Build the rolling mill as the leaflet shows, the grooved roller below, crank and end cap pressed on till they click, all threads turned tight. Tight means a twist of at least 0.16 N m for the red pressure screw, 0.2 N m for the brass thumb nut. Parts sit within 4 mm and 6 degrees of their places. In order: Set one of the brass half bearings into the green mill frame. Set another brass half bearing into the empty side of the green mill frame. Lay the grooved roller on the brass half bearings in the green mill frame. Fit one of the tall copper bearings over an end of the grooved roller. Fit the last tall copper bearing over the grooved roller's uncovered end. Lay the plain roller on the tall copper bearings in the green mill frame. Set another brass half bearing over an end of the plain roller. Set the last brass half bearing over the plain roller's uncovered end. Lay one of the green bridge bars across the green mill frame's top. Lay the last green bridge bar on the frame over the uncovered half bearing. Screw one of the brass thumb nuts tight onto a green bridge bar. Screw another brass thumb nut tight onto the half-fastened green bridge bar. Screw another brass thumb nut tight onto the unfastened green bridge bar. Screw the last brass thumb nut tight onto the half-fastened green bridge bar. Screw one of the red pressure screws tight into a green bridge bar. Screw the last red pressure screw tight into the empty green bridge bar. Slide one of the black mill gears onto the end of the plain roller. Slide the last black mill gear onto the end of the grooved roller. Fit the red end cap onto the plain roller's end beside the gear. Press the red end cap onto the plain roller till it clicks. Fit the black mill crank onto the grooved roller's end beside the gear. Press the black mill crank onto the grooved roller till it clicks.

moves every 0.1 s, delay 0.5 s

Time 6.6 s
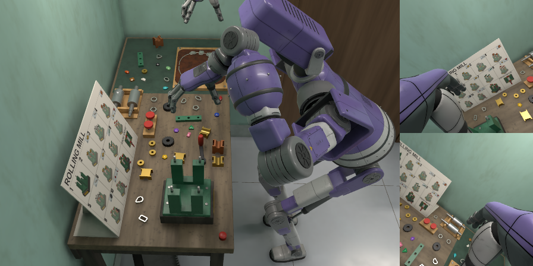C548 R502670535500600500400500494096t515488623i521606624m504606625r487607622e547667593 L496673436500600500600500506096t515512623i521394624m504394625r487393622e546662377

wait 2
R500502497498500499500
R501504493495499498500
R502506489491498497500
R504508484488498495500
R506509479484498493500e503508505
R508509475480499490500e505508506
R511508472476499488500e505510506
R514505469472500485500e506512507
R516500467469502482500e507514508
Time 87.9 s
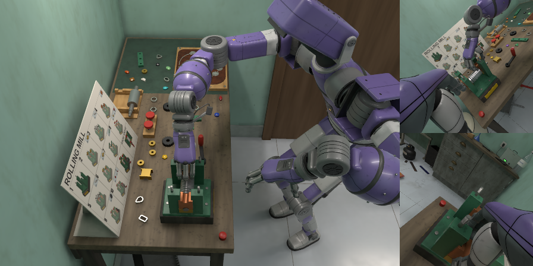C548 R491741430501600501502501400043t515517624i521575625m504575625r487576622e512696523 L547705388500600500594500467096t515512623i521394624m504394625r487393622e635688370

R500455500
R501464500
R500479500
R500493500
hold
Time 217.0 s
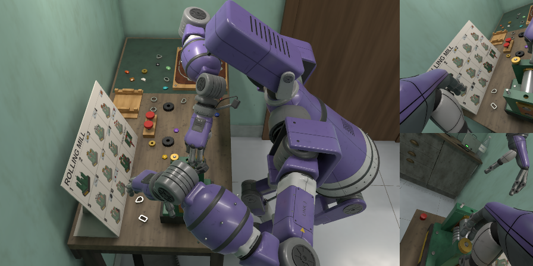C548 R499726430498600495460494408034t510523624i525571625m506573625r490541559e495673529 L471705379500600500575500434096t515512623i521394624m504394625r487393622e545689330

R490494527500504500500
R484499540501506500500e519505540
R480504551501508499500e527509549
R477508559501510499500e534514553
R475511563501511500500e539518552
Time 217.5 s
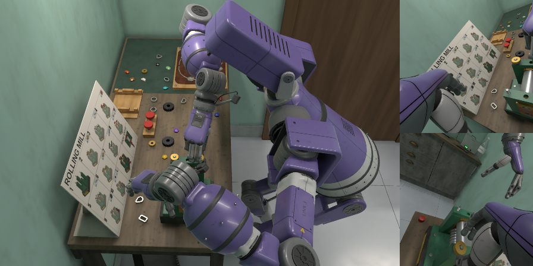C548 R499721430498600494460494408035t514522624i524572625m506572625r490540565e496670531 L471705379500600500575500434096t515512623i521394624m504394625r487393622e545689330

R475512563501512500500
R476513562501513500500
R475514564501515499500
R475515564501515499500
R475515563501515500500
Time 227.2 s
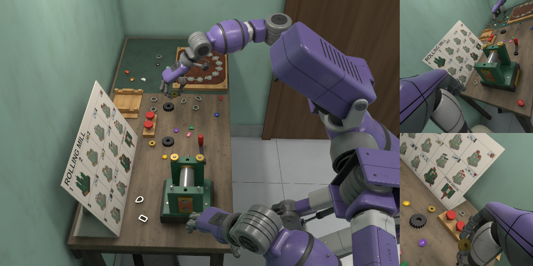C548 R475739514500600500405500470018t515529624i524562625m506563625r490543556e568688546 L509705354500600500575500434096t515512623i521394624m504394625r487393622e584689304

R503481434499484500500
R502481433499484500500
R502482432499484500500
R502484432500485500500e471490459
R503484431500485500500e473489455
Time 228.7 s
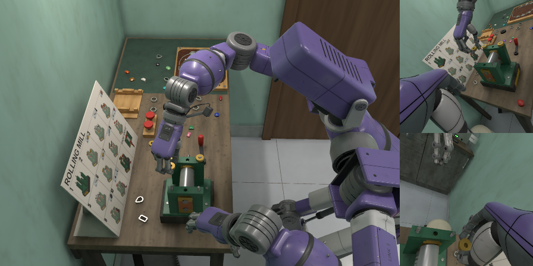C548 R479715411500600500455500411018t515529624i524562625m506563625r490543556e529676494 L509705354500600500575500434096t515512623i521394624m504394625r487393622e584689304

hold
R500501501499500500500
R500503501498500500500
R500505501
R500506500
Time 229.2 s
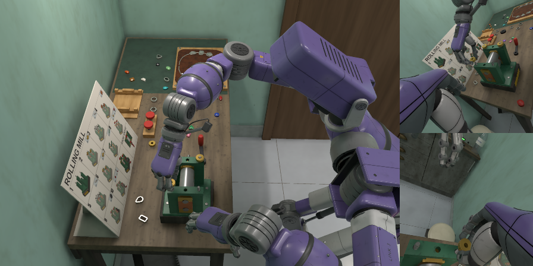C548 R479720403501600500459500409018t515529624i524562625m506563625r490543556e527678487 L509705354500600500575500434096t515512623i521394624m504394625r487393622e584688304

R500506500
R501506500
R501506500499500499500
R500506500t499513496
R499506500
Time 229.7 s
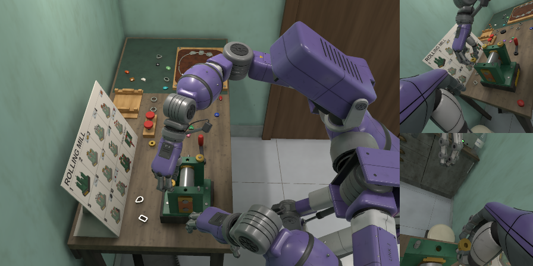C548 R479721403501600498459498409018t515529624i524562625m506563625r490543556e527679488 L509705354500600500575500434096t515512623i521394624m504394625r487393622e584688304

R500505500
hold
hold
R499501500501500501500t501511497i499495498m500494498
R499500500t500504499i500498499m500498499
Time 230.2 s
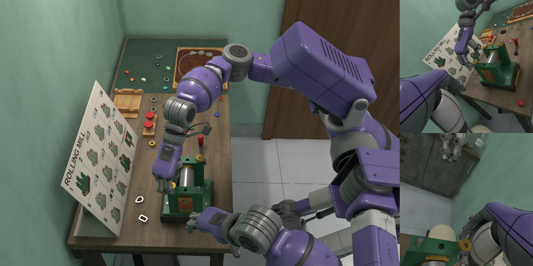C548 R479724403501600497459498409018t514529624i524562625m506563625r490543556e527681489 L509705354500600500575500434096t515512623i521394624m504394625r487393622e584688304

R499499500502500501500t500499500i500501500m500501500
R499499502i500501500m500501500
R501499508t500499500i500502500m500502500
R502500515t499498500i500502500m500502500
R494500517t500495500i499504500m500504500r500500501
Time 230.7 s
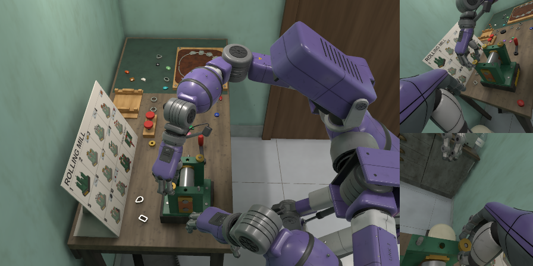C548 R479725403501600498458498409018t513529624i524562625m506563625r490543556e527682489 L509705354500600500575500434096t515512623i521394624m504394625r487393622e584688304

R486501519501500500500t501496500i498501499r500498505
R493501528i497496498m500500498r500497506e504500518
R506501533i497491498m500500499r500498507e508497530
R516501517t501499501i498486498r500499505e506497521
R518499493e502494503
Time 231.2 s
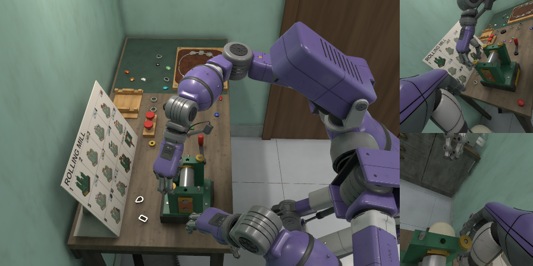C548 R479724406500600499459499409030t513526624i526572626m506572627r490543556e527681491 L509705353500600500575500434096t515512623i521394624m504394625r487393622e584688304

R522500480i501499501m500500501r500500502
R523500479i501502501
R513502468
R495503460m502510503
R485504481m501514504
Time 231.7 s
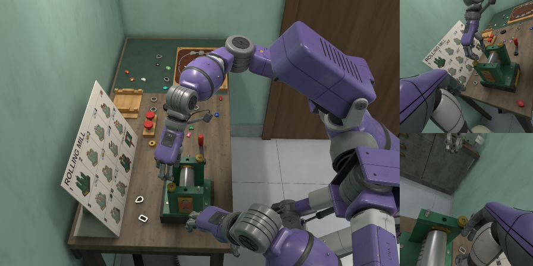C548 R480725416499600499458499409032t515523624i523569624m506571625r490540564e530681500 L509705354500600500575500434096t515512623i521394624m504394625r487393622e584689304

R481504512m501517505
R479501526m500503501
R477499524m500498500e501504507
R487501528m499492499e504502517
R503501533i498488499m499496499e507499529
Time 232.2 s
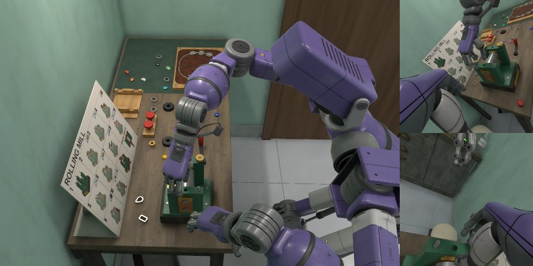C548 R486724403499600499459499409028t515522625i523571625m506560621r490540566e528679492 L510705354500600500575500434096t515512623i521394624m504394625r487393622e584689304

R515501518i499484498e506497522
R519499493
R523500479i500499500
R523501479i500503501
R513502469m501505501
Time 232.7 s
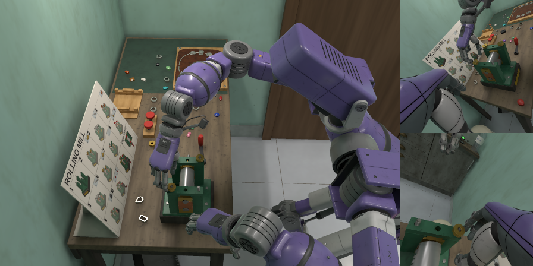C548 R476725413499600499458499409039t515522625i523582626m506571626r490540566e528682494 L509705353500600500575500434096t515512623i521394624m504394625r487393622e584689304

R494503461m502510503
R485503481m502514505e495502477
R481503512m501516506e500503503
R479500526m500502501e501505511
R478499523m499497499e499506504
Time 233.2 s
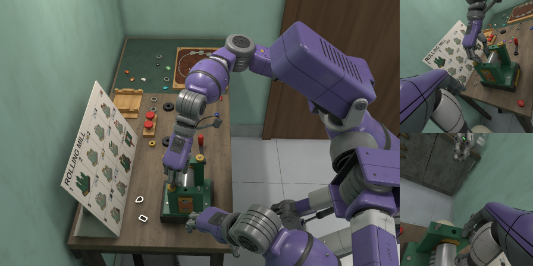C548 R486724410499600499458499409028t515523625i523569625m505562622r490540566e530679499 L509705354500600500575500434096t515512623i521394624m504394625r487393622e584688304

R487501528m499492498e503503516
R502501534i498489499
R515501518i499484498m500499500
R519500493i500489498
R522500479i500499500
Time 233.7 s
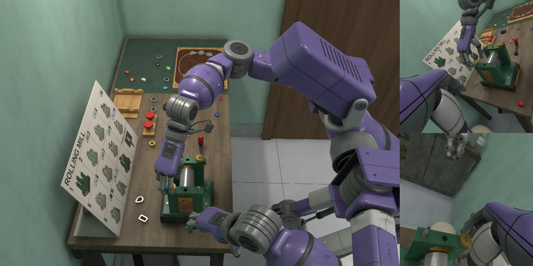C548 R479725407500600499459499409039t515523625i525578626m507576627r490540566e528681492 L509705354500600500575500434096t515512623i521394624m504394625r487393622e584689304

R523501478i500503501
R513502469
R495502459m501510503e491500460
R489503467m501513504e493501466
Rm501514504e498499486
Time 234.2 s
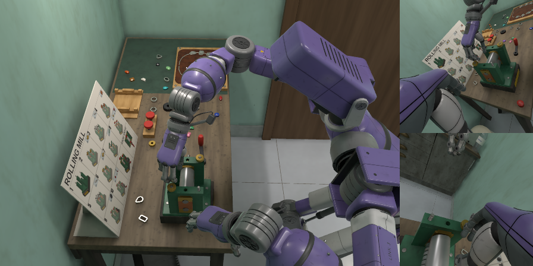C548 R481725415500600499458499409032t515522625i523568625m506570626r490540566e529681499 L509705354500600500575500434096t515512623i521394624m504394625r487393622e584689304

R494501505m500501500
R492498511
R493500507m499497499
hold
Rm500499500
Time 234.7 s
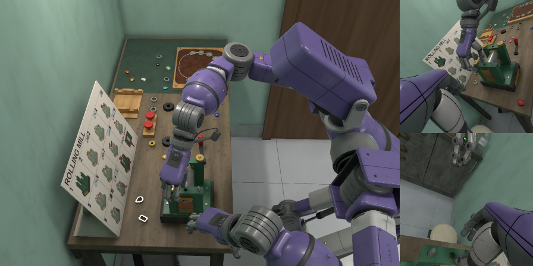C548 R484725399500600500459500409034t515523625i523571626m507572626r490540566e527679488 L509706353500600500575500434096t515512623i521394624m504394625r487393622e584689304

hold
R500500501
R498500508
R495500516
R487500518
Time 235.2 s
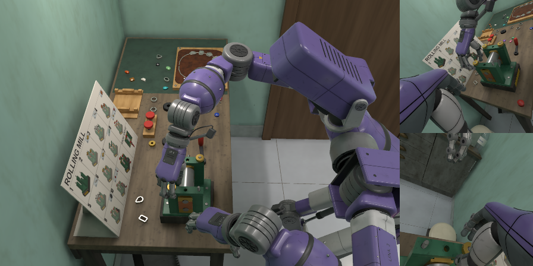C548 R481725402500600500459500409033t515523625i523571626m506571625r490540566e527680489 L509705353500600500575500434096t515512623i521394624m504394625r487393622e584689304

R481501519
R490501528m500496499
R504501535i499491499e508498532
R513501521i500487498
R515499498i500493499
R515500486i500500499
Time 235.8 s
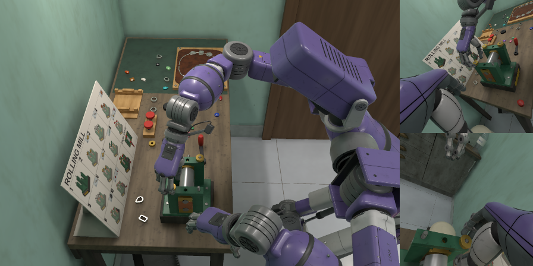C548 R479725406500600499459499409037t515523625i524575626m506574626r490540566e527681491 L509705353500600500575500434096t515512623i521394624m504394625r487393622e584689304

R516501487i500502501
R518500490m500501500
R519501485i500502501
R506502472m501506502
R492502463m501506502
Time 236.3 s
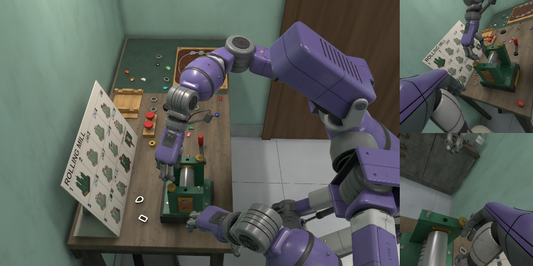C548 R480725416500600499458499409032t515522625i524569625m506570625r490540566e529681500 L509705354500600500575500434096t515512623i521394624m504394625r487393622e584689304

R488502471m501509503e493501468
R492501487m500504501e498499486
R492499502m500499500e500500498
R490499510
R490501516
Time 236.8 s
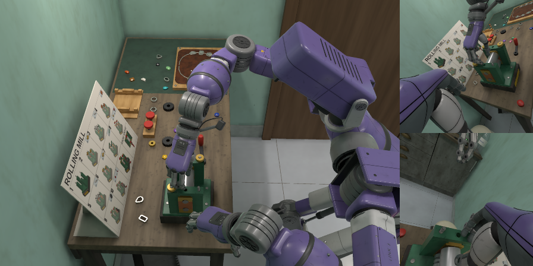C548 R487724407499600500458499409030t515523625i524571626m506565623r490540566e529679496 L509705354500600500575500434096t515512623i521394624m504394625r487393622e584689304

R491500518
R487500518
R482500519m499497499
R490501528i499495499m499496498
R503501535i498490498e507499530
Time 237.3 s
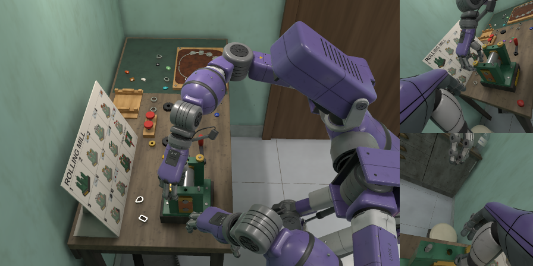C548 R482725401500600500459500409034t515523625i524571626m507572626r490540566e527680488 L509705354500600500575500434096t515512623i521394624m504394625r487393622e584688304

R513501521i499485498e507495523
R516499499i500489499m500501501
R515499486i500499500
R516501486i500503501
R518500489
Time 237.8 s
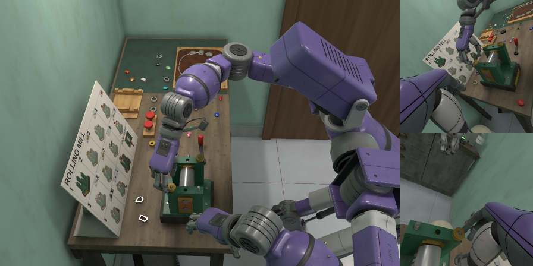C548 R476725411500600499459499409039t515523625i524582627m506571625r490540566e528682494 L509705353500600500575500434096t515512623i521394624m504394625r487393622e584688304

R520501485
R507502472
R491502464m501506502
R482502476m501509503
R483502495t500504500i500496500m500499501
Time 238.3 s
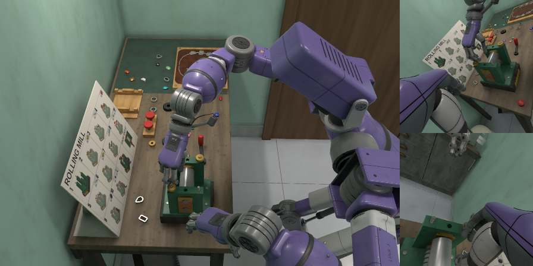C548 R483725413499600500458499409031t515522625i523569625m505568625r490540566e530680499 L509705353500600500575500434096t515512623i521394624m504394625r487393622e584689304

R486501508497500501500t500510500i500491500m500489500e500504504
R489501509495500503500t500505499i500497499m500496498
R493501505496500502500t501515496i499492498m500492497r500500498
R497501502t502525491i499489496m499488494r500500497
Rt502527489i498486495m499486494r500500497
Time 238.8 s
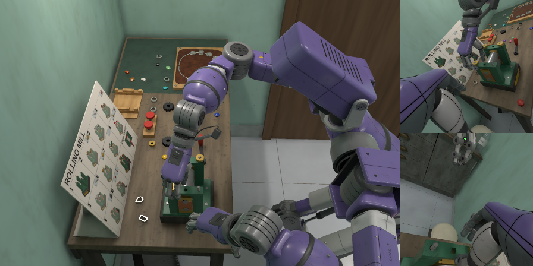C548 R484725401500600500459500409033t515523625i523570626m507572626r490540566e527680489 L509705353500600500575500434096t515512623i521394624m504394625r487393622e584689304

Rt502530488i498486495m499486494r500500497
R499500500500502501500t502530487i498485495m499485494r500500497
R499499500499508500500r500500497
R499499500499514500500r500500497
R499500499500518500500
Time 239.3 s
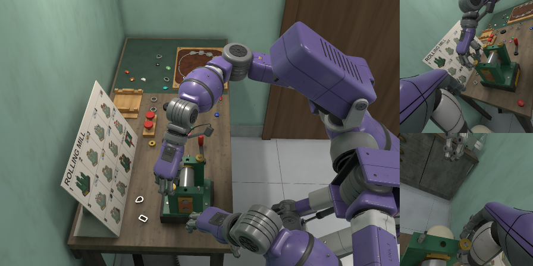C548 R479726403498600495459495409018t516531624i523563625m507565625r490540564e527682491 L509705354500600500575500434096t515512623i521394624m504394625r487393622e584689304

R498499500500519500500r500501498
R498499500500520500500e503482496
R498500500500519501500t506531486r500501498
R498500500500519501500
R497499501500520500500t510531486i497489495r500501499
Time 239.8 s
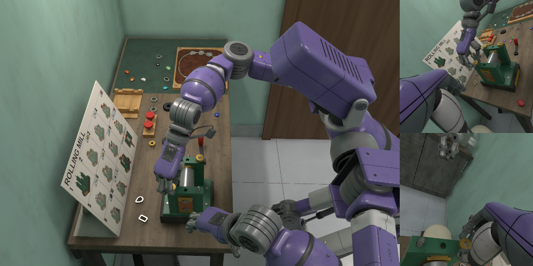C548 R479726403498600495450494414016t515532624i525562625m506565625r490540559e528681492 L509705354500600500575500434096t515512623i521394624m504394625r487393622e584689304

R497499501500521500500
R497499502500519500500t514531487m500483493r500502499e502488489
R497499502500515500500
R497499502501511500500t517530487i496489496
R497499502501509501500
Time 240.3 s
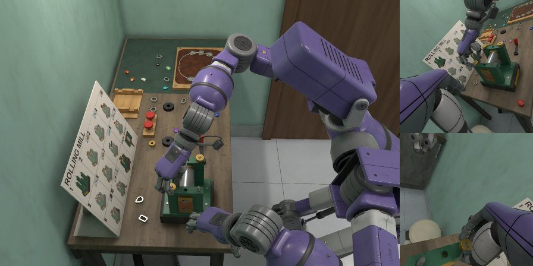C548 R480726403496600496425494434015t509532623i525559624m506566625r490541556e529673491 L509705353500600500575500434096t515512623i521394624m504394625r487393622e584688304

R498499502500508501500t518531486i496488495m498483492
R497499502500508500500
R497500503500508500500
R497499504501508500500t502525489m498482492
R499499505501507500500t493511495i499490496
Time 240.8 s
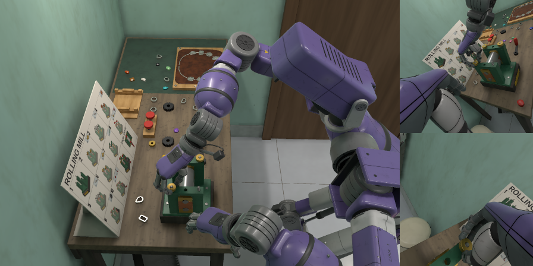C548 R479726403496600497410495457015t507532623i525560624m508566625r490544555e529669486 L509705353500600500575500434096t515512623i521394624m504394625r487393622e584689304

R500499506501508500500t493511495i499490497m498484494
R500499506501508500500i499489497
R500499506501508500500t493512494m499483493
R500499507500508500500t493511495
R500500507500513500500t493509497i498491497m500484494
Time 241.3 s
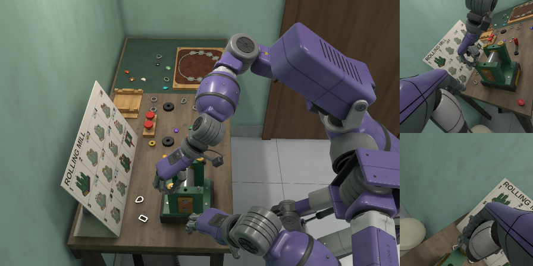C548 R479726401495600497406494467000t526551616i522556622m507563624r490544555e529668483 L509705353500600500575500434096t515512623i521394624m504394625r487393622e584689304

R500500506501516500500t492506498i499492497m499486494e502494488
R501500506501512500500t492503499i499492497m499487495
R501501506501506500500t491499501i499493498m498489496
Rt491496502i499494498m499490496
Rt490495503i499495499m499491497
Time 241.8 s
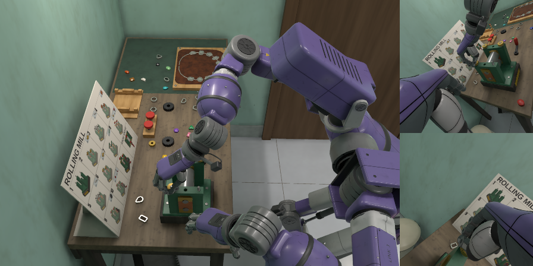C548 R479725401495600498403494478000t526551618i523556624m506563625r490544555e529668480 L509705353500600500575500434096t515512623i521394624m504394625r487393622e584689304

R502501506t490493503m499492497
R502499506i500496498
R502496506t490492503i500496498m499493497
R502493506t490491504i500497499r500499501
R502491506501498499500t491491504
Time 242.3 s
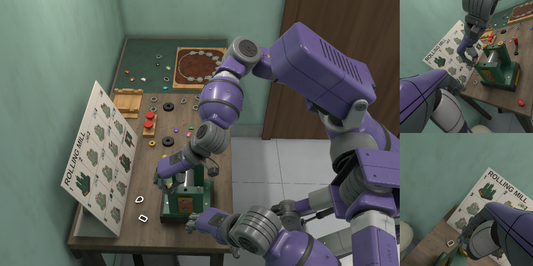C548 R479725401494600498400494493000t526551618i523558625m507563626r490544555e530666476 L509705353500600500575500434096t515512623i521394624m504394625r487393622e584689304

R501492506501481500500t491488504i500501500m499496498r500499503
R501496506501463500500t490482503i500508500m500504499r500499505e499508534
R500499503500453500500t496482502i500513501m500511501r500499505e498515536
R499499500500454500500t497486501i500511500m500510501r500499506
R499498500499470501500r500499505
R500500500r500499504
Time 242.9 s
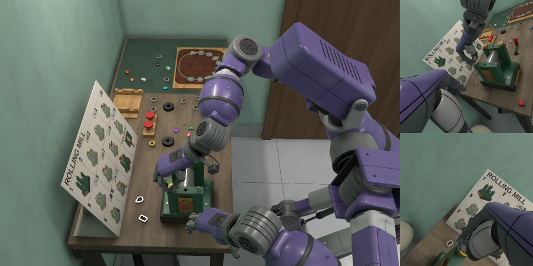C548 R479722402495600499401495490001t521544622i523557625m506561626r490543556e530665477 L509705353500600500575500434096t515512623i521394624m504394625r487393622e584689304

R501504500500498500500t500499500
R501508499
R500510500
R500508500t500503500i500498500m500496499
R500504500t500509500i500493500m500491499
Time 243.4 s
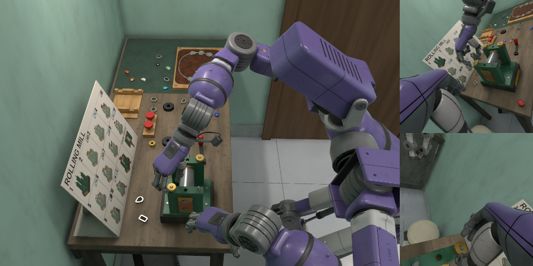C548 R479722403495600496427494432032t515523624i523570625m506571626r490541565e529672491 L509705354500600500575500434096t515512623i521394624m504394625r487393622e584689304

R500502500t500512500i500489500m500488500
Rt500503500i500497500m501500500
Rt501509497i500499499m500497498r500500499
Rt502522492i499494497m499491495r500500497
Rt503524491i499491497m499489495
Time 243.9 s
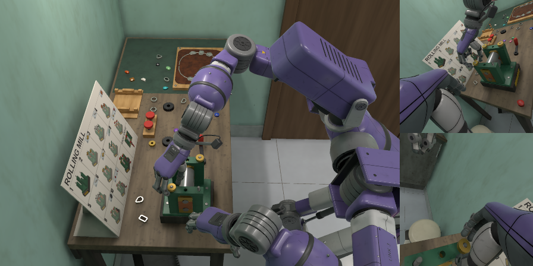C548 R479725403496600496428494431030t515524624i523569625m506569625r490540566e529674491 L509705354500600500575500434096t515512623i521394624m504394625r487393622e584689304

Rm500489495r500500497
Rt503525490i498490497m500488495r500500497
Rt503528488i498488496m500486494
Rt504529487i498487495r500500497
R499499499500501500500
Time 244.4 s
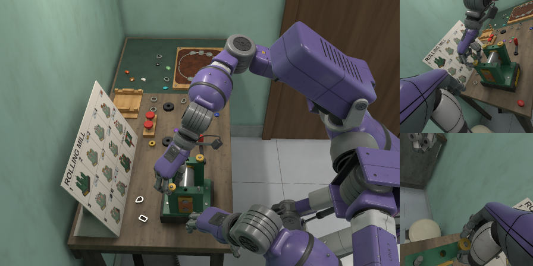C548 R479725403496600496428494431018t515531624i524564625m506564625r490540564e529674491 L509705354500600500575500434096t515512623i521394624m504394625r487393622e584689304

R499499499500507500500r500501497
R500499499499514500500e502489494
R500499499499517500500
R499499499500518500500i497489496m499485493r500501498
R499499499500518500500
R499499499500518501500t504526490i498490497m499486494r500501499
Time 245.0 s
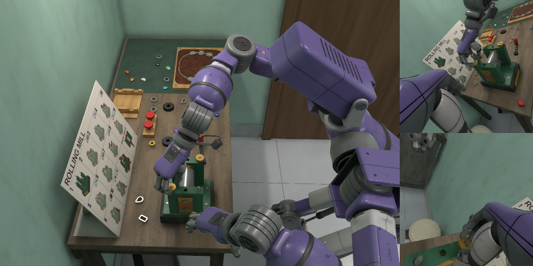C548 R479726403496600496427495432017t515531623i524563624m507564624r490540559e529674491 L509705354500600500575500434096t515512623i521394624m504394625r487393622e584689304

R499499500500518500500t506529488i498489496m499485493r499501500
R499499500500518500500t508529488
R499499501500519500500t510529488m498484493e502491484
R499499501500519500500i498490497
R499499501501518500500
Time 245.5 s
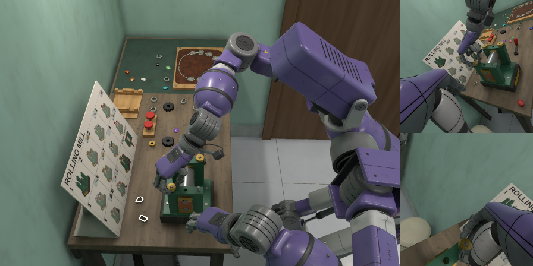C548 R479726403495600497410495457017t513531623i523563624m507564625r490542556e529670487 L509705353500600500575500434096t515512623i521394624m504394625r487393622e584689304

R499499501501517500500
R499499501500512500500t511529487
hold
hold
Rt510522492i498492497m500487495
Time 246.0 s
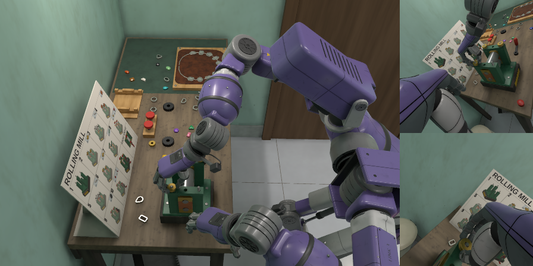C548 R479726403495600498401495487017t511532623i524562624m506565625r489543556e530667479 L509705353500600500575500434096t515512623i521394624m504394625r487393622e584689304

Rt503508498i499497499m500496498
Rt500499500i500501500m500501500
Rt500499500i500501500
Rt500499500i500502500m500502500
Rt500499500i500502500m500503500
Rt501494500i500505500m500505500r500499501
Rt503493500i500506500m500503500r500499505
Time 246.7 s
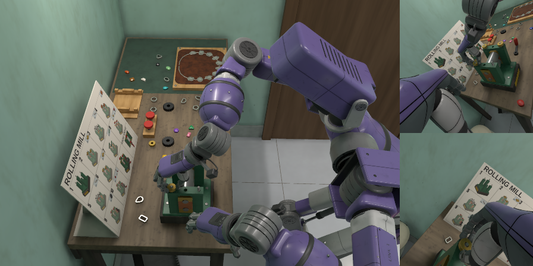C548 R479725403495600499400495500018t511531623i524562624m506565625r489543556e530666475 L509705353500600500575500434096t515512623i521394624m504394625r487393622e584689304

Rt503496501i500504501r501497506
Rt503499501r501498507
hold
Rr500500503
R500501500500497500500t501500500r500500502
